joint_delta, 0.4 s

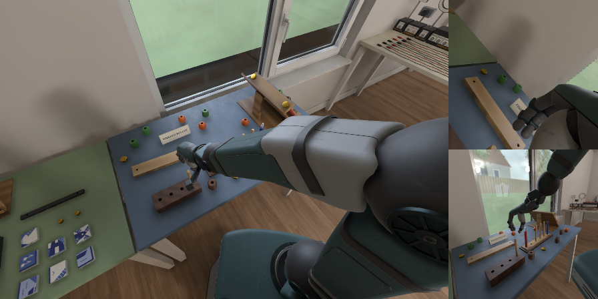R joints -50 1 139 -7 0, 333 352 975, 11 13 -99, 63 76 17, 26, tips 15 26 124, 24 67 125, 6 67 125. Torso joints 588. Base. Camera 12 183 1530, 58 8 -81, 13 -99 0

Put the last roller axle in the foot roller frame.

R488502500497504501t500500500i500500500m500500500 B500500500
